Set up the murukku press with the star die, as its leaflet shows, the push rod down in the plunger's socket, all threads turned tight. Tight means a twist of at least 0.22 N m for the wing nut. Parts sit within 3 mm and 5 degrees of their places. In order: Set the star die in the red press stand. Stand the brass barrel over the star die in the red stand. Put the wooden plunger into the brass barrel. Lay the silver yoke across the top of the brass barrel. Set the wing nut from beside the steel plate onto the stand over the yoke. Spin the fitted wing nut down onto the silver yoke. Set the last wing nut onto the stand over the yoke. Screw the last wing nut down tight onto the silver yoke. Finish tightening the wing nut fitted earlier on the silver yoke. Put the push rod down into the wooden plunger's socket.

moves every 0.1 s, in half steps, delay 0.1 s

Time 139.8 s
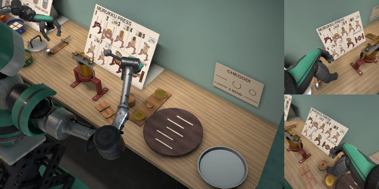C548 R469799553468594513536499593033t515523624i524571625m507572625r490540566l478539560e460770441 L376804629525592470424500435042t515482624i524425625m507425625r490459566l478461559e263771602

hold
hold
hold
hold
hold
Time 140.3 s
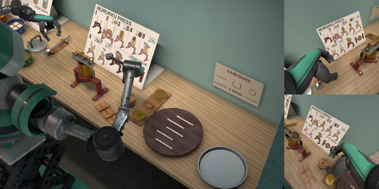C548 R469801553468594512536500593033t515523624i524571625m507572625r490540566l478539560e460771440 L376804629525592470424500435042t515482624i524425625m507425625r490459566l478461559e263771602

hold
hold
hold
hold
hold
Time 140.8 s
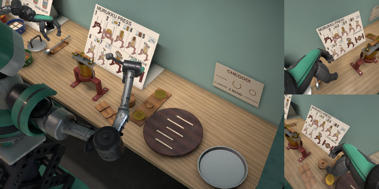C548 R469801553468594512536500593033t515523624i524571625m507572625r490540566l478539560e460771440 L376804629525592470424500435042t515482624i524425625m507425625r490459566l478461559e263771602

done
